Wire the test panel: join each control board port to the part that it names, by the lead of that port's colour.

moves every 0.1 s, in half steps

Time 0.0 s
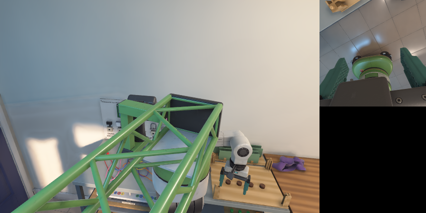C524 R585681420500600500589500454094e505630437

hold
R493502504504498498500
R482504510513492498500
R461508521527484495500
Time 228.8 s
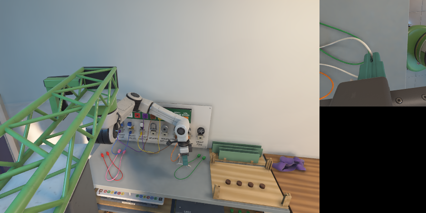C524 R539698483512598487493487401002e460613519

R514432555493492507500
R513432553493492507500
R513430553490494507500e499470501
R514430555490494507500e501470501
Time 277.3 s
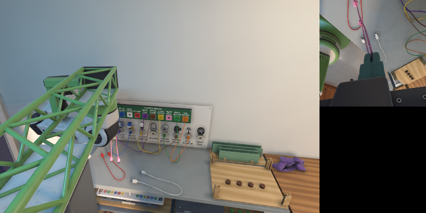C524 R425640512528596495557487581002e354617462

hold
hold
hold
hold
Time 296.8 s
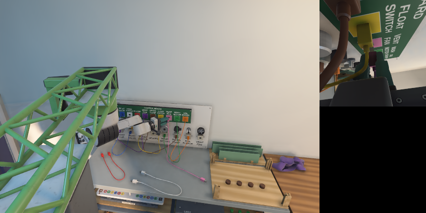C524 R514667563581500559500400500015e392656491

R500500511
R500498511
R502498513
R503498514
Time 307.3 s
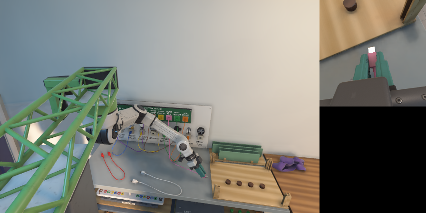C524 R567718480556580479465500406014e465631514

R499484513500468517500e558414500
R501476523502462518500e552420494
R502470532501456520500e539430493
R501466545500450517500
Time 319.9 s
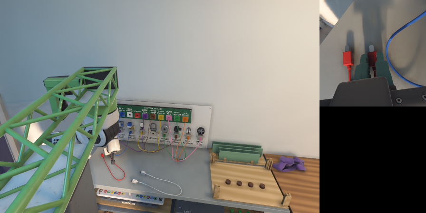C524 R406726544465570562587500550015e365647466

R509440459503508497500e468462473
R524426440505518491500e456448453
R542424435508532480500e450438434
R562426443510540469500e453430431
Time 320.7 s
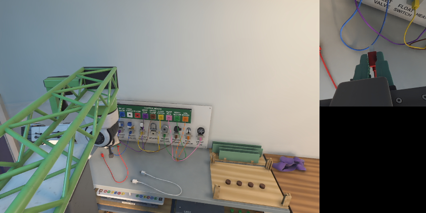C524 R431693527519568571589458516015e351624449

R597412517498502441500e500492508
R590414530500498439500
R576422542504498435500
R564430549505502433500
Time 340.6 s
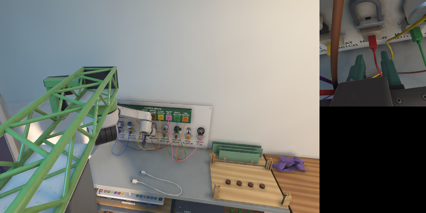C524 R483699559513571570599498484029e401620512

R471496412462484473500e431496465
R475502416451480473500e438496466
R479500417446478479500e454494473
R479502417445476492500e481492488
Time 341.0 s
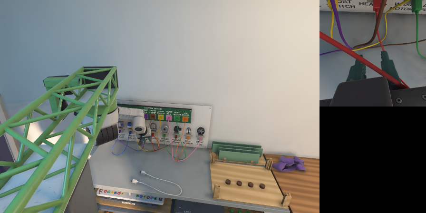C524 R478698541518587547598479501029e389619505

R479502417446472504500e503492503
R483504416454468520500e536492523
R486508416464464532500e559496537
R488514420481462534500e572506538
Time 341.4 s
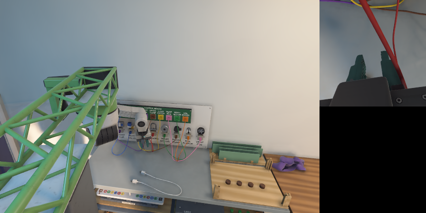C524 R474699524500598519596494528029e395617509

R489518424497460530500e569514532
R489524427510460521500
R490530430519462512500
R491540434521466504500
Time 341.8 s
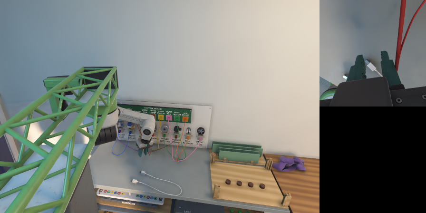C524 R471704510481596519585507552029e406623513

R491548442518474498500
R495546462511484497500e514542494
R497536483
R498520496
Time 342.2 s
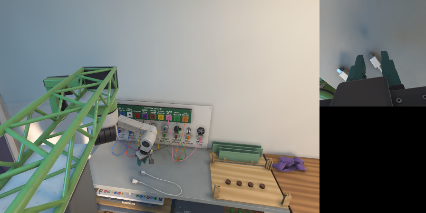C524 R470714500478594526576500565029e409632512

hold
hold
hold
hold
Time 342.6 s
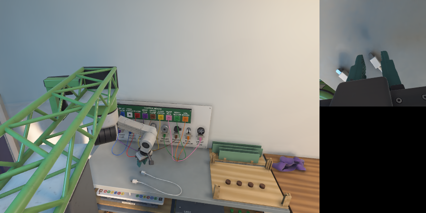C524 R470715500478594526576500565029e409633512

hold
hold
hold
hold
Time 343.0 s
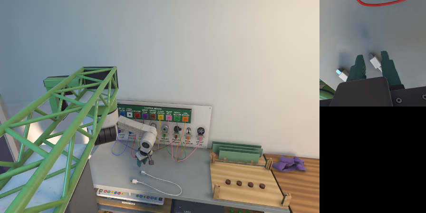C524 R470715500478594526576500565029e409633512

hold
hold
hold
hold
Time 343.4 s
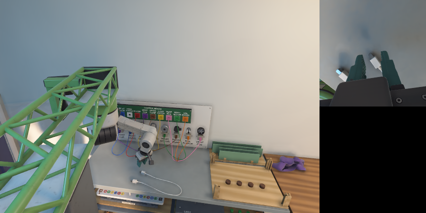C524 R470715500478594526576500565029e409633512

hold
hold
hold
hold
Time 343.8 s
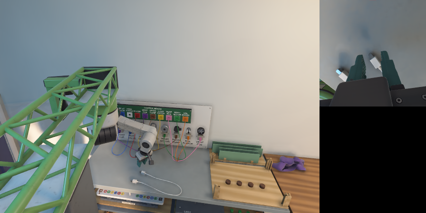C524 R470715500478594526576500565029e409633512

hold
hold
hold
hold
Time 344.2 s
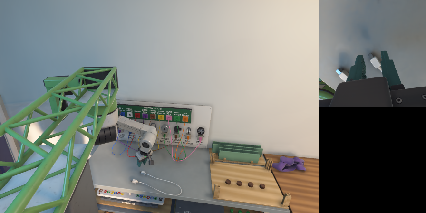C524 R470715500478594526576500565029e409633512

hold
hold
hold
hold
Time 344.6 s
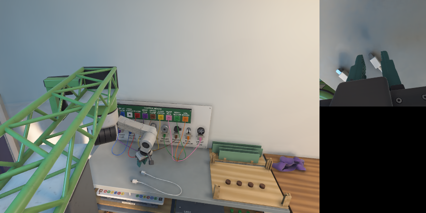C524 R470715500478594526576500565029e409633512

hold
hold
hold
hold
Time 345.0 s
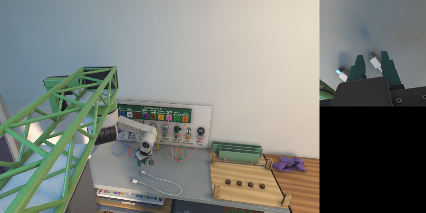C524 R470715500478594526576500565029e409633512

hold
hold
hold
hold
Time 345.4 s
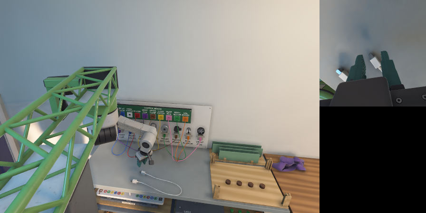C524 R470715500478594526576500565029e409633512

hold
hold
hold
R503508494509500505507
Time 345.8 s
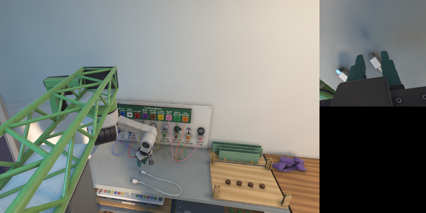C524 R470715500478594526576500565029e409633512

R507518490517500514500
R511530486526498522500
R511538486533498529500
R511544486536498532500e623560492
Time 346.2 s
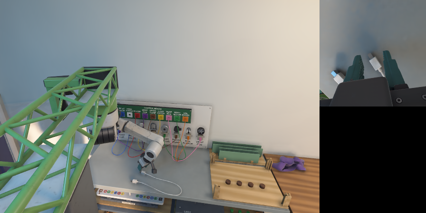C524 R471721497464584541575500566036e426641513

R508542488533498529500e608554484
R504530493520500519500
R503520497507500507463
R500510500
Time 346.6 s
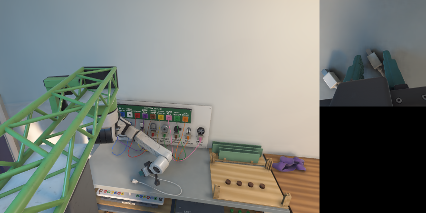C524 R473727496453570553575500566036e441650510

hold
hold
hold
hold
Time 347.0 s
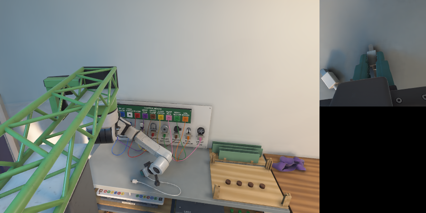C524 R473728496453570553575500566015e441650510

hold
hold
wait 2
R500480503
R497458509
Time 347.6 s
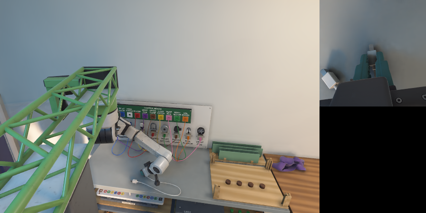C524 R473727496453570553575500566014e441649511

R487428526498496496500e467448524
R479408543497492489500e437426529
R473404552494480475500e396422520
R470410552493470461500e364430501
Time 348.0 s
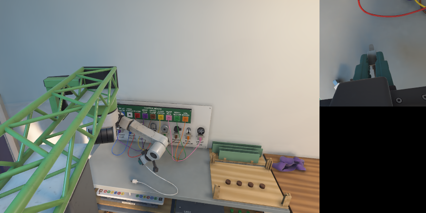C524 R469709504457576548570495572014e427636515

R472416550496466449500e349440479
R473420549500466445500e346450459
R473418549510472443500e351456442
R472416550521478443500e356466425
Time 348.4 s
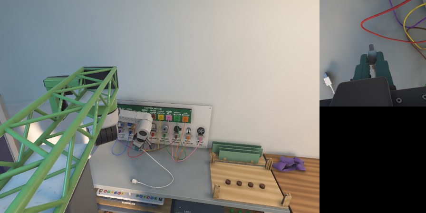C524 R463692514479589540544472585014e395625508

R470420552530492445500e357492398
R470424552540508449500e360534362
R470434552545520455500e372548338
R473444552547526462500
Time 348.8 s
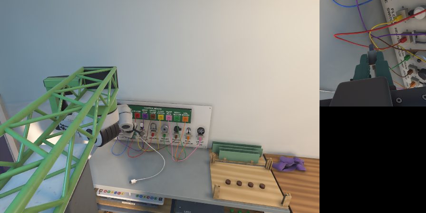C524 R457676525513578562529437572014e366628481

R476456549543530469500
R479466543539532471500
R477476542536532474500e456482395
R479482540533530474500e470470427
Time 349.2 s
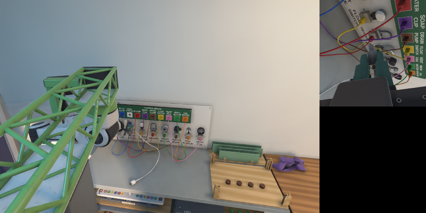C524 R452668534539555574526416548014e353627454

R477486542532532475500e482464458
R476490546529532475500
R473494552529532475500
R473496557529532472500
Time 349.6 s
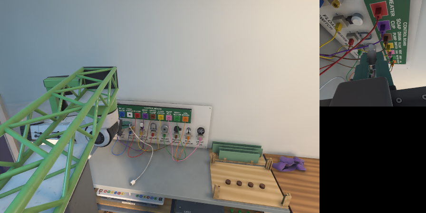C524 R447665543563528572517404523014e350620450

R471500569528530474500
R471504580525526477500
R477508591516518483500
R484510595508508491500
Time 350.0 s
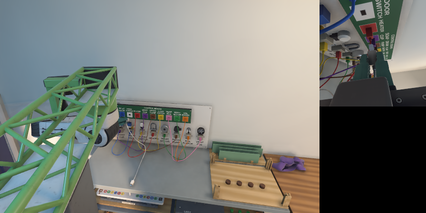C524 R440666561580502560501400501014e356624464

R495508578503502497500
R501506551
R502502524
R500498508
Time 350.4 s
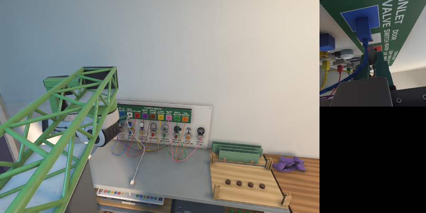C524 R440667573581500559500400500014e361626474

R500498500
hold
hold
R499500501
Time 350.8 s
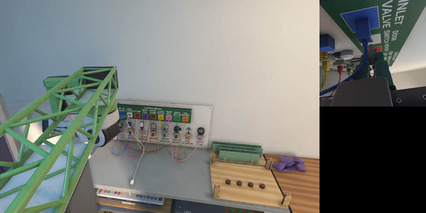C524 R440667573581500559500400500014e361626473

R499500504500502500500
R502500507
R502500510
R502498510
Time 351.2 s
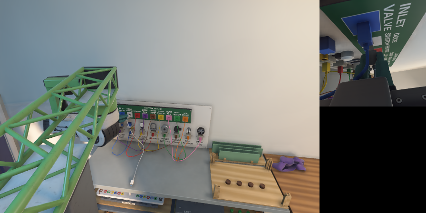C524 R440667575581500558500400500014e362625475

R503498511
R502498513
R502500513
R502498513
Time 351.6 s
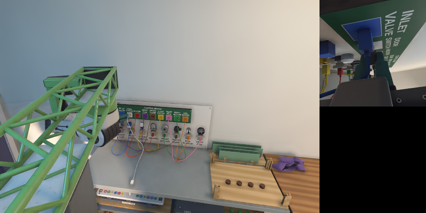C524 R440667577582500558500400500014e363625477

R502498516
R500498517
R502498518
R503498523
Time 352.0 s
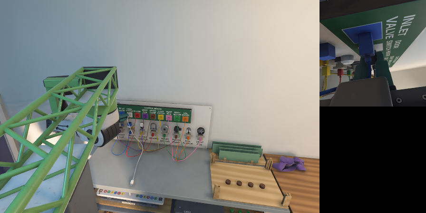C524 R441667578582500557500400500014e364625478

R504498525
R504498528
R502498527
hold
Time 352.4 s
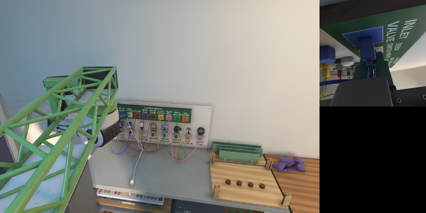C524 R441667579583499556500400500014e365625480

R500500503500498500500
R500500503500496500500
hold
hold
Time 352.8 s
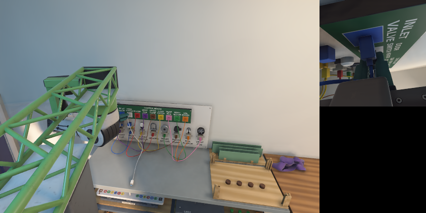C524 R441667579582499557499400500014e364626479

hold
hold
R500498500500496503500
R498498496
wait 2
